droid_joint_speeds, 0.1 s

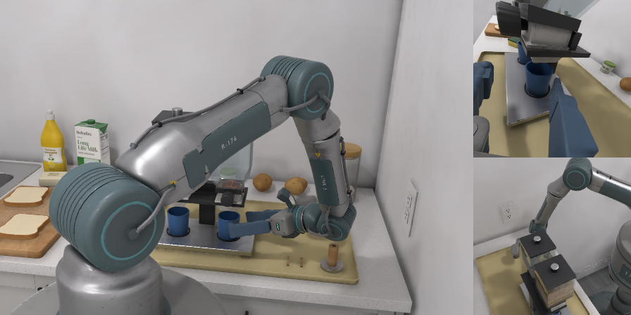R joints 66 65 92 72 78 26, 456 -379 75, 76 57 -31, 58 -81 -6, 88. Torso joints 332. Camera -601 24 670, 89 -30 -35, -31 -95 3

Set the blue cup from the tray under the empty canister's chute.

[0.09, -0.01, -0.02, -0.09, 0.05, 0.02, 0.00, 0.000]
